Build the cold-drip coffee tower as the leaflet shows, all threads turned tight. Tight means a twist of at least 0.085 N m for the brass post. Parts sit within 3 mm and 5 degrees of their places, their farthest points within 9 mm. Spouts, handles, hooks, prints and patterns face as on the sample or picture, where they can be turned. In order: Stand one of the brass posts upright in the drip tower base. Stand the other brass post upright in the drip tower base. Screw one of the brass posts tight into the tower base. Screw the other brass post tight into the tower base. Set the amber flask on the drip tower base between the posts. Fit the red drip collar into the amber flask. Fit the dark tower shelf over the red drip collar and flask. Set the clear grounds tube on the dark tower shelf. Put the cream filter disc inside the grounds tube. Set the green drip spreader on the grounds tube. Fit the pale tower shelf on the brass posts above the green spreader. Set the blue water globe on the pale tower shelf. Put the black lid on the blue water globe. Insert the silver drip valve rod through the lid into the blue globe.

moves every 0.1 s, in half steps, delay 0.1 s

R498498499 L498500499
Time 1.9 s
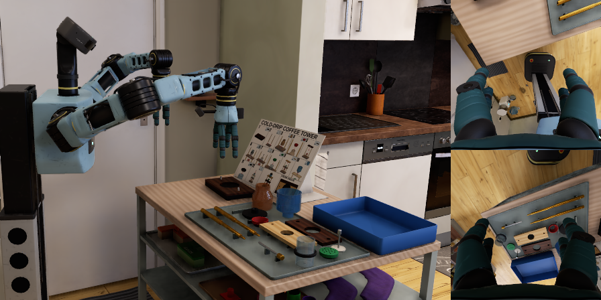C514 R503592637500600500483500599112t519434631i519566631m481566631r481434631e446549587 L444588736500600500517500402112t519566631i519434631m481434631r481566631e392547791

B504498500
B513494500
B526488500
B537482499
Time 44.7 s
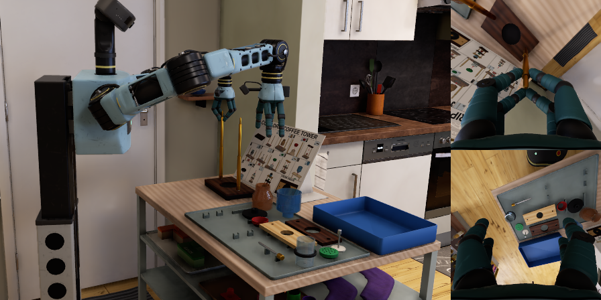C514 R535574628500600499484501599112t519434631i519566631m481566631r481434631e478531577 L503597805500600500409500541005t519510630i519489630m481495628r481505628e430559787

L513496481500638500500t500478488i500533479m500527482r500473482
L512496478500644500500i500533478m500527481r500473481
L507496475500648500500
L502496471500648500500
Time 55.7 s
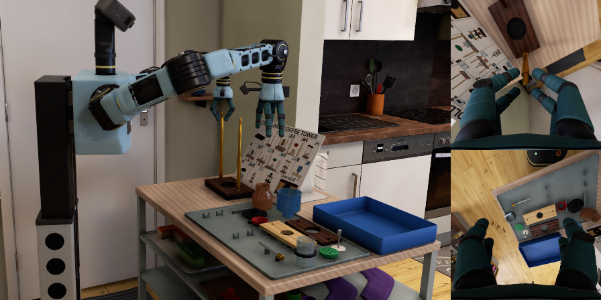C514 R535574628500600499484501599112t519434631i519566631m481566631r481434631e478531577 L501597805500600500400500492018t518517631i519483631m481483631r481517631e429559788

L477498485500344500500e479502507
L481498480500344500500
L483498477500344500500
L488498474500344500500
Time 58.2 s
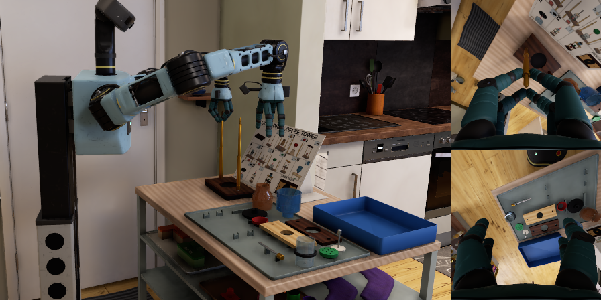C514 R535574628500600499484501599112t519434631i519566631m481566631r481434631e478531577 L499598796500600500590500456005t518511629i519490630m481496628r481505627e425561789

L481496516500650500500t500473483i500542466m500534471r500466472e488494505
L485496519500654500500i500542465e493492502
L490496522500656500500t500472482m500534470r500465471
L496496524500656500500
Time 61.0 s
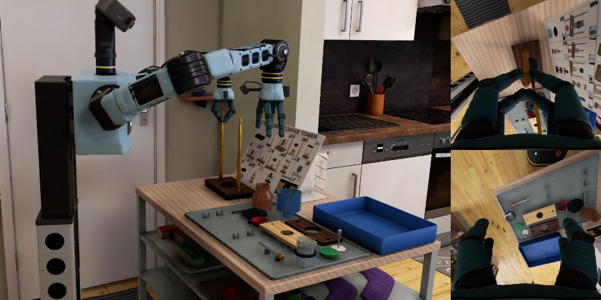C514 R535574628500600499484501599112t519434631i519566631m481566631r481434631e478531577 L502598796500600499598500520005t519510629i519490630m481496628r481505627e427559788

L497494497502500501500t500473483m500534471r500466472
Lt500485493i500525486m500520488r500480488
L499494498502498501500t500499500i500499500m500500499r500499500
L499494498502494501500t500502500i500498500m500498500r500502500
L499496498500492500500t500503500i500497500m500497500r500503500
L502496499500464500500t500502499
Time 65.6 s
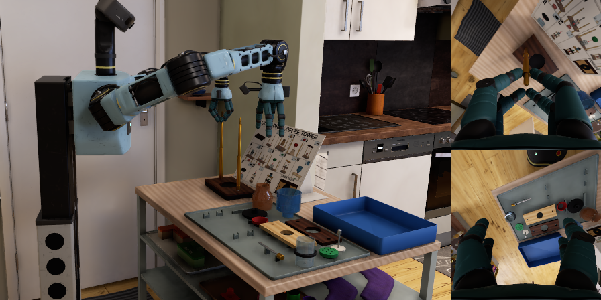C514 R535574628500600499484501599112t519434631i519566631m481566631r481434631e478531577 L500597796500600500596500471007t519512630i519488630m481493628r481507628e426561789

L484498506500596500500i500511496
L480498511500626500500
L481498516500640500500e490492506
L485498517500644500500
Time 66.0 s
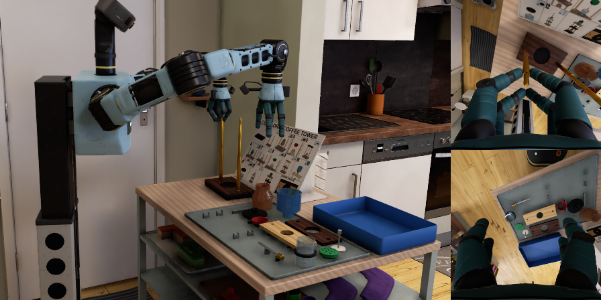C514 R535574628500600499484501599112t519434631i519566631m481566631r481434631e478531577 L498597798500600500568500427007t519512630i519489630m481494628r481506628e424561789

L490498520500646500500
L494498521500646500500
L501498521501646498500
L505498520501646498500
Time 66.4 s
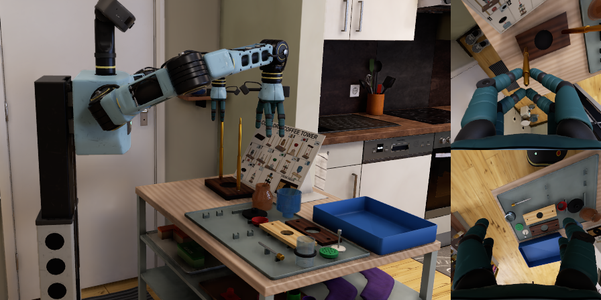C514 R535574628500600499484501599112t519434631i519566631m481566631r481434631e478531577 L497597801500600500492500400007t519512630i519489630m481494628r481506628e423560790

L509498519500646500500
L512496516502646501500
L516498511500646500500e527494493
L519498507500646500500e525492492
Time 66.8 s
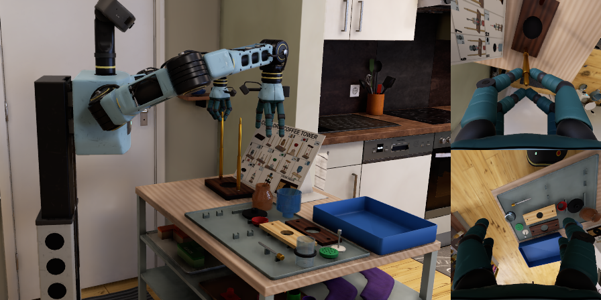C514 R535574628500600499484501599112t519434631i519566631m481566631r481434631e478531577 L499597804500600500421500439007t519512630i519489630m481494628r481506628e425560789

L520498503500646500500e530492489
L521496499501646498500e528496487
L521496493501646498500e526498488
L518496488501646498500e523496490
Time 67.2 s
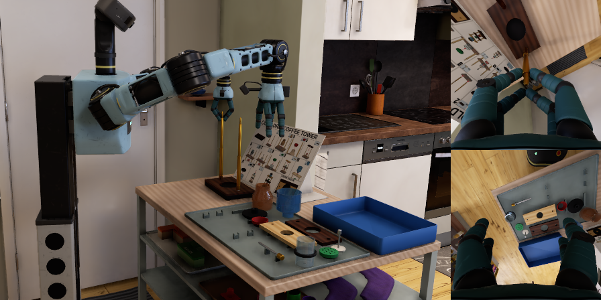C514 R535574628500600499484501599112t519434631i519566631m481566631r481434631e478531577 L502597805500600500402500518007t519512630i519489630m481494628r481506628e429559788

L517498484500646500500e522498489
L513498481502646501500e519496491
L510496478502646501500e512498493
L504496476500646500500e505498495
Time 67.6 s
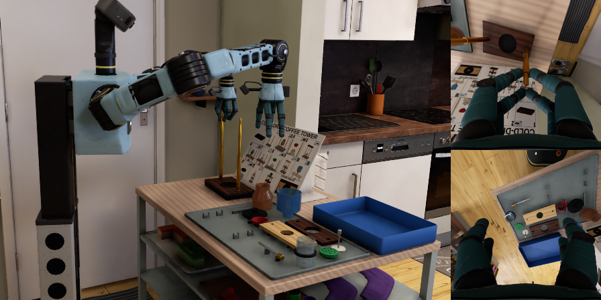C514 R535574628500600499484501599112t519434631i519566631m481566631r481434631e478531577 L506597803500600500447500585007t519512630i519488630m481494628r481506628e432559787

L501496475500646500500e501500498
L494496476500646500500e496498501
L490496475500646500500
L485498477500646500500
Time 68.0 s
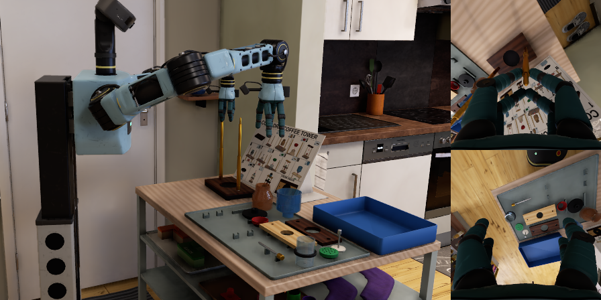C514 R535574628500600499484501599112t519434631i519566631m481566631r481434631e478531577 L506597799500600500528500596007t519512630i519488630m481494628r481506628e432558787

L482498481500638500500
L485498486500600500500
hold
L497498495500520500500
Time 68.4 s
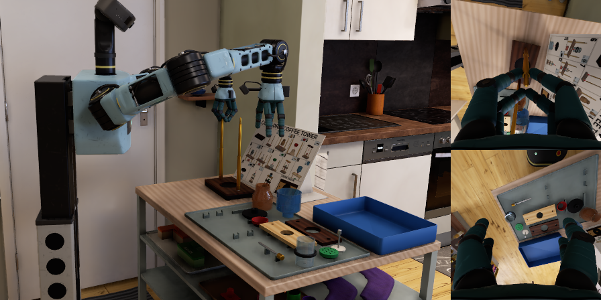C514 R535574628500600499484501599112t519434631i519566631m481566631r481434631e478531577 L504597797500600500584500555007t519512630i519489630m481494628r481506628e429559788

hold
hold
hold
L499498496500498500500t500497499i500506498m500503499r500497499
L499498496500496500500t500499500i500499500m500499500r500499500
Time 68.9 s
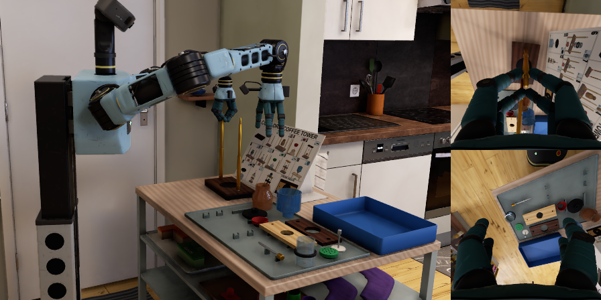C514 R535574628500600499484501599112t519434631i519566631m481566631r481434631e478531577 L504597797500600500586500551007t519512630i519489630m481494628r481506628e429559788

L499498496500492500500t500502500i500498500m500498500r500502500
L501498498500486500500t500504500i500497500m500496500r500504500
L502498501500466500500
L505498504500444500500t500501500i500498500m500497500r500503500
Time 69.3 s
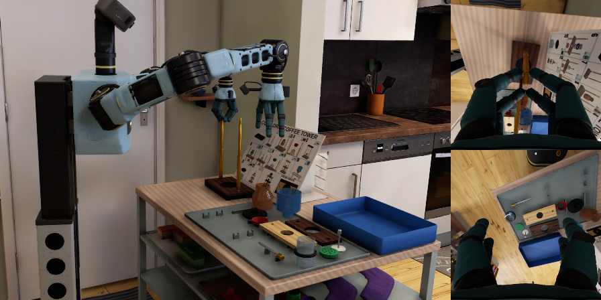C514 R535574628500600499484501599112t519434631i519566631m481566631r481434631e478531577 L504597797500600500583500555013t519515630i519486631m481491628r481509628e429559788

L506498508500426500500t500501500i500498500m500495501r500505501
L506498508500424500500t499501500i500498500m500495502r500506502
L503498505500444500500m500495502
Lt500501501r500504502
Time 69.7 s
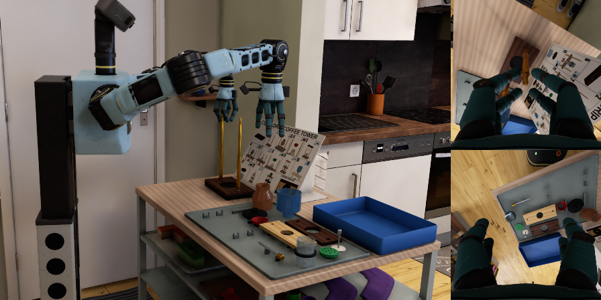C514 R535574628500600499484501599112t519434631i519566631m481566631r481434631e478531577 L505597798500600500556500583016t519516630i519484631m481486630r481514630e431559787

Lm500497501
hold
Li500499500
hold
Lt500494500i500504500m500504500r500495500
hold
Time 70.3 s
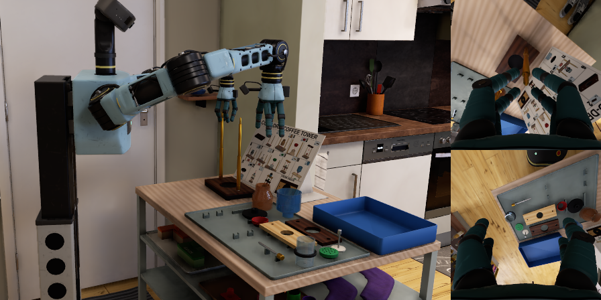C514 R535574628500600499484501599112t519434631i519566631m481566631r481434631e478531577 L506597798500600500549500587018t519517631i519483631m481483631r481517631e431559787

L497498497500502500500t500494500m500505500r500495500
Lt500499499i500504500m500505500r500495500
L497498497i500504500m500505500r500495500
L497498497500502500500i500499500m500505500r500495500
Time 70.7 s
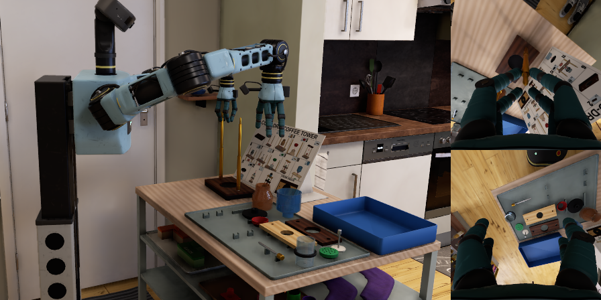C514 R535574628500600499484501599112t519434631i519566631m481566631r481434631e478531577 L506597798500600500550500587010t519512632i519486631m481488631r481511631e431559787

Li500499500m500505500r500495500
L499498498500504500500t499500500m500505500r500496500
Lt500494498i500510496m500508496r500491496
Lt500482491i500528485m500525484r500474483
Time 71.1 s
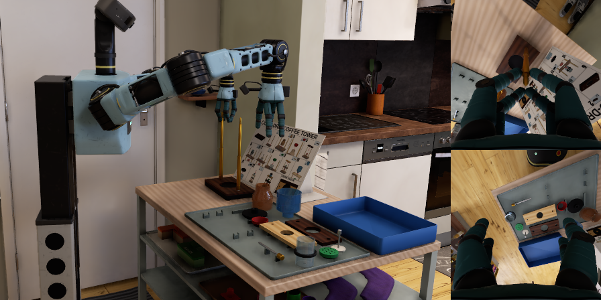C514 R535574628500600499484501599112t519434631i519566631m481566631r481434631e478531577 L506597798500600500551500586011t519513631i519486631m481493631r481507632e431559787

L497498497502502501500t500472483i500541470m500538468r500462467
Lt500471480i500543465m500540463r500460462
L497498497500504500500t500471481m500539464r500460463
L497496497501504498500
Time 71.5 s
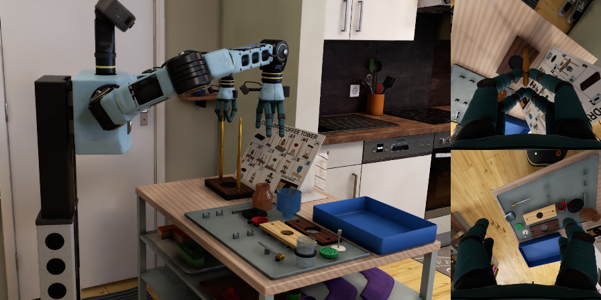C514 R535574628500600499484501599112t519434631i519566631m481566631r481434631e478531577 L506597798500600500552500585005t519510630i519489630m481495630r481504630e431559787

L495496496501514498500
Re501502502 L493496494500532500500e498492499
L492496492500548500500
L492496492500556500500
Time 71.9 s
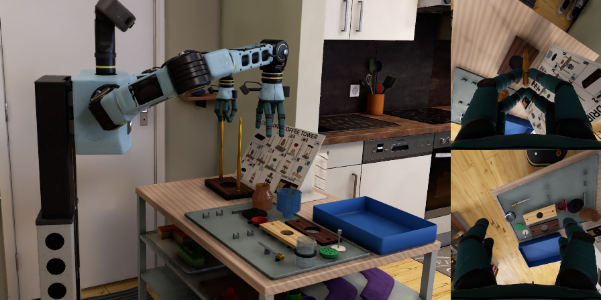C514 R535574628500600499484501599112t519434631i519566631m481566631r481434631e478531577 L505597798500600500558500581004t519510629i519489630m481495630r481504630e431559787

L490498491502558501500
L490498491502560501500
L489496493500550500500
L493496496500532500500
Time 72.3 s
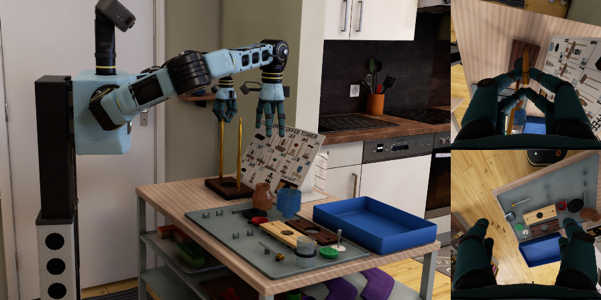C514 R535574628500600499484501599112t519434631i519566631m481566631r481434631e478531577 L504597797500600500581500558004t519510629i519489630m481495630r481504630e430559787

hold
hold
hold
hold
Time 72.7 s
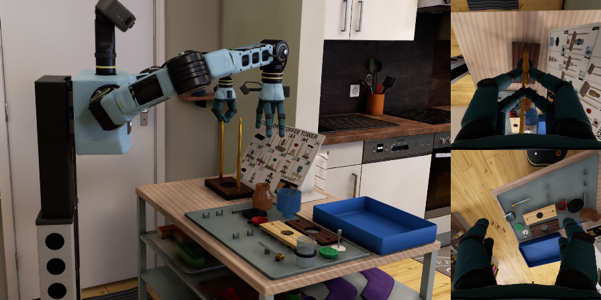C514 R535574628500600499484501599112t519434631i519566631m481566631r481434631e478531577 L504597797500600500588500547005t520510629i519489630m481495630r481504630e429559788

Lt499485492i500525486m500523485r500476485
Lt499500500i500499500m500499500r500499500
Lt500502500i500498500m500498500r500502500
Lt500504500i500496500m500497500r500504500
L497498497t500505500i500495500m500492500r500510500
Lt500506500i500495500m500492500r500510500
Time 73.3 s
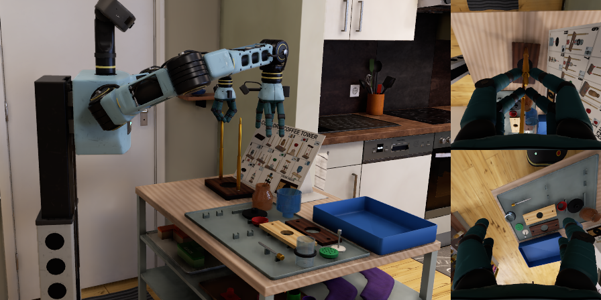C514 R535574628500600499484501599112t519434631i519566631m481566631r481434631e478531577 L504597797500600500588500547012t519514630i519486631m481491630r481508631e429559788

Lt499502501i500498500m500493501
hold
hold
Lm500498500
hold
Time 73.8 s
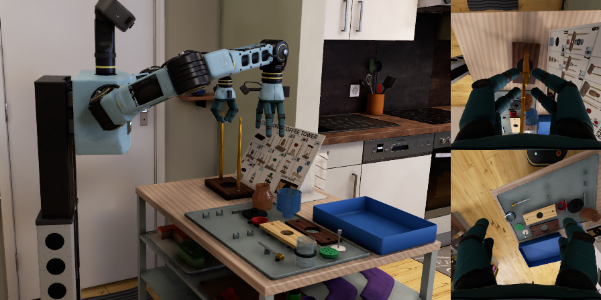C514 R535574628500600499484501599112t519434631i519566631m481566631r481434631e478531577 L504597797500600500588500547018t519517631i519482631m481483631r481517631e429559788

Lt500501500m500499500r500501500
L499486498
L499468498
L499446498
L497430497
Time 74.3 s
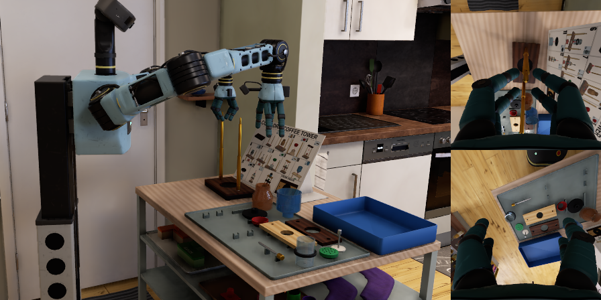C514 R535574628500600499484501599112t519434631i519566631m481566631r481434631e478531577 L504594797500600500588500547019t519518631i519482631m481482631r481518631e429558788

L497428497
L497436497
L499454498
L499474498
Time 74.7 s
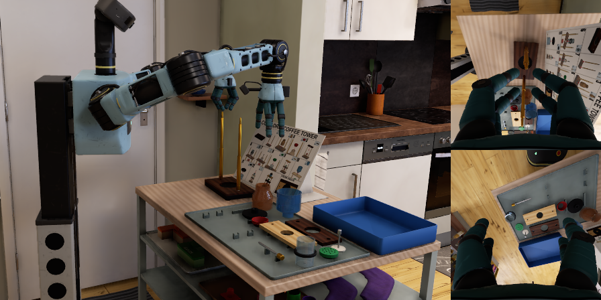C514 R535574628500600499484501599112t519434631i519566631m481566631r481434631e478531577 L504584796500600500588500547019t519518631i519482631m481482631r481518631e432555786

hold
hold
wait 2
L499498498501498498500
L501498496501496496500
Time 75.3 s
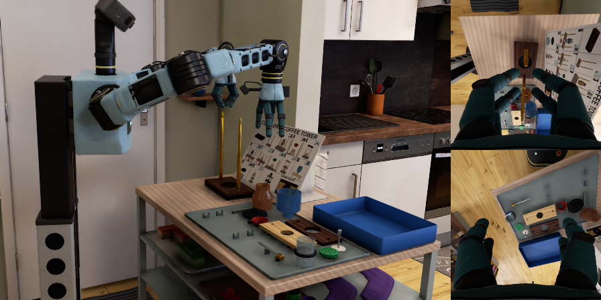C514 R535574628500600499484501599112t519434631i519566631m481566631r481434631e478531577 L504582796500600500588500547019t519518631i519482631m481482631r481518631e433554786

L508498494502490494500
L515496490503482490500
L525494486504474485500
L530492481503468480500
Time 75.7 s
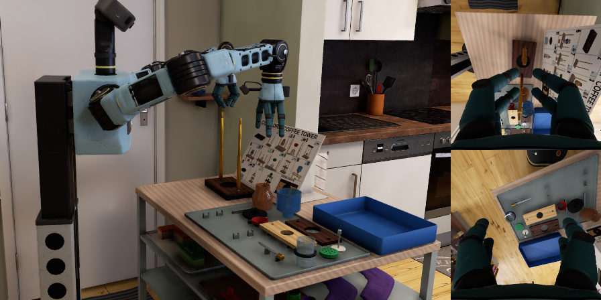C514 R535574628500600499484501599112t519434631i519566631m481566631r481434631e478531577 L505581796503600501586497551019t519518631i519482631m481482631r481518631e433554786

L537490479502462476500e502512499
L542486476500454471500e507520498
L547480473495446464500e506522500
Re503500505 L551474472491440458500e504526499
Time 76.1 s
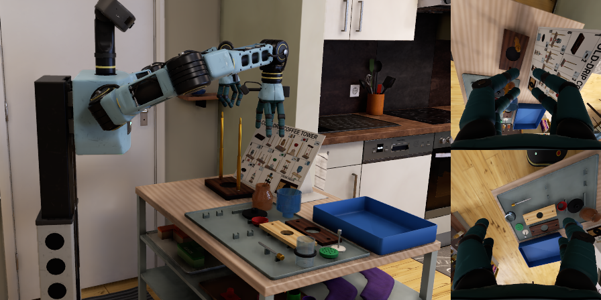C514 R535574628500600499484501599112t519434631i519566631m481566631r481434631e478531577 L511580793515599504573486567019t519518631i519482631m481482631r481518631e433555786

L554464469486434453500e504526501
Re503504503 L554454469479430447500e502530499
L552444469472424443500e501532498
L549438474467420437500e496530501
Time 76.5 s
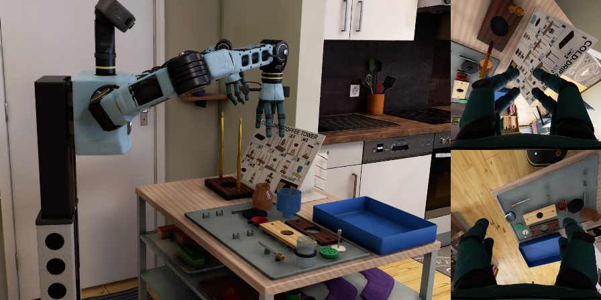C514 R535574628500600499484501599112t519434631i519566631m481566631r481434631e478531577 L521575789537593508539477589019t519518631i519482631m481482631r481518631e433560786

L541436486464416434500e491532502
L531434502467412429500e484534504
L518434519470410426500e478532506
L505432528476412419500e468528510
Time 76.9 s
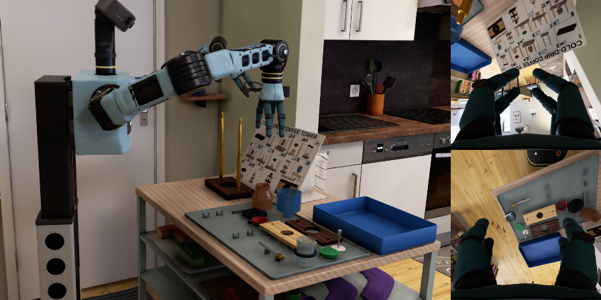C514 R535574628500600499484500599112t519434631i519566631m481566631r481434631e478531577 L530564786563576516486490599019t519518631i519482631m481482631r481518631e432565786

L495424528481418410500
L492410514483430396500
L502388492483456379500e467522508
L529376460489496373500e476520504
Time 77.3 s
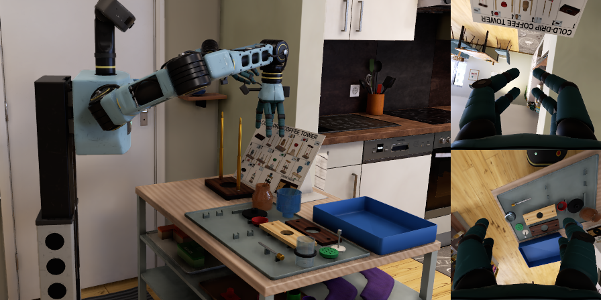C514 R535574628500600499484500599112t519434631i519566631m481566631r481434631e478531577 L531551792579544544444520580019t519518631i519482631m481482631r481518631e426569788

L556386430502534387500e487518501
L572416403518562412500e501518496
L570454380529580438500e505516495
L559490359532590457500e514510493
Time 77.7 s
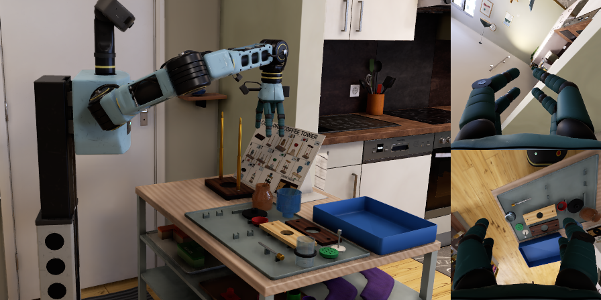C514 R535574628500600499484501599112t519434631i519566631m481566631r481434631e478531577 L538531783592487537474551582019t519518631i519482631m481482631r481518631e424572788

L546524338530600475500e519506493
L534552323519610497500
L519578315513616522500e545484485
L503598322508616546500
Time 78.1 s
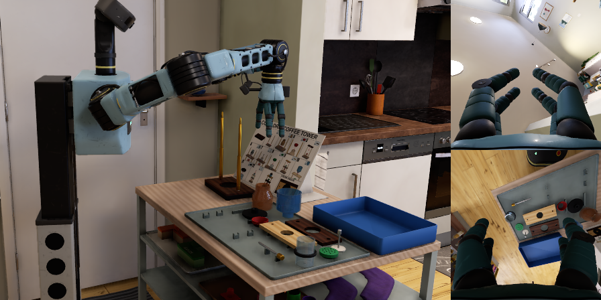C514 R535574628500600499484501599112t519434631i519566631m481566631r481434631e478531577 L548532757593467482530538587019t519518631i519483631m481482631r481518631e426573787

L484622344512606570500
L465638377519592590500e557444480
L450648416529574607500
L444648456538552620500
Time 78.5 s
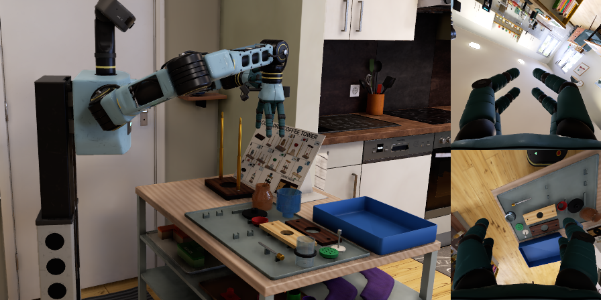C514 R535574628500600499484501599112t519434631i519566631m481566631r481434631e478531577 L546550728570496429563551559019t519518631i519483631m481482631r481518631e434567785

L446636494546526627500
L453612529554498622500
L461582558560476614500e549412457
L465554584564458600500e541410457
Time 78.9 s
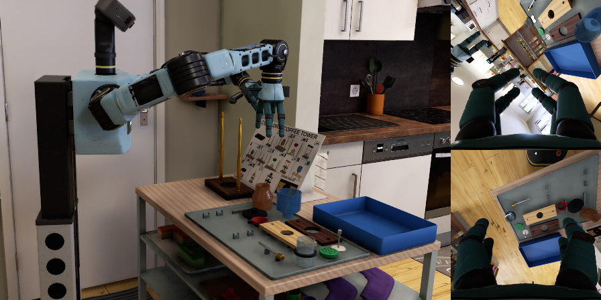C514 R535574628500600499484501599112t519434631i519566631m481566631r481434631e478531577 L537575723537550421533572561019t519518631i519483631m481482631r481518631e442557781

L466526603566446586500e528412458
L465502613565438572500e521422460
L466482617563434559500e512428462
L465466613558434545500
